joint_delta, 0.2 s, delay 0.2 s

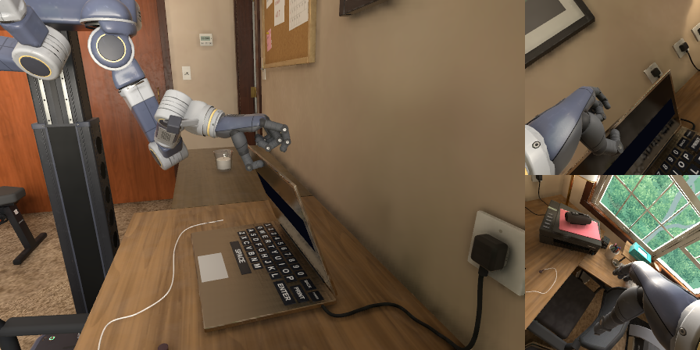R joints -72 90 45 76 -78 -97 0, 490 78 466, 0 0 -100, 100 0 0, 96, tips 15 -12 123, 21 106 124, 4 106 125, -13 107 122, -28 104 102. L joints -81 -23 102 112 -35 -68 54, 402 556 238, 23 55 -80, -31 -74 -60, 27, tips 15 -18 106, 16 -77 108, 6 -44 74, -10 -40 66, -22 -39 60. Torso joints 615. Camera 1009 408 403, -94 19 -30, 20 98 -2

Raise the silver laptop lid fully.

R501500500501500500499500 L499388583400598595508499t500500499m500500499r500500500l500500500
